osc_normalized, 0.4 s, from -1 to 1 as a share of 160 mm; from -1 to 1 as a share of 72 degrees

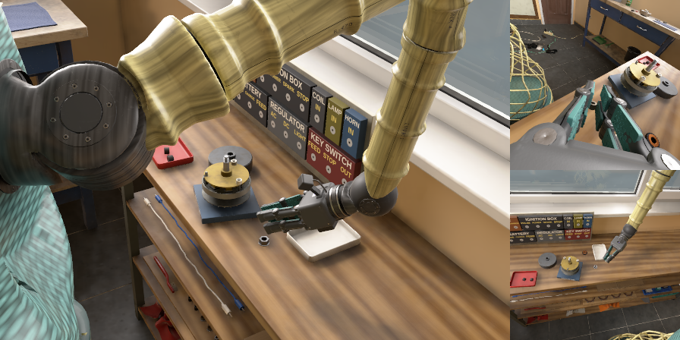R 447 -456 117, 33 79 -52, 92 -38 1, 14. Base. Camera -564 -397 898, 84 -2 -55, -1 -100 2

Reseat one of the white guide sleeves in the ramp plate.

[-0.075, -0.059, -0.410, 0.121, -0.063, -0.131, 0.78, 0.000, 0.000, 0.000]
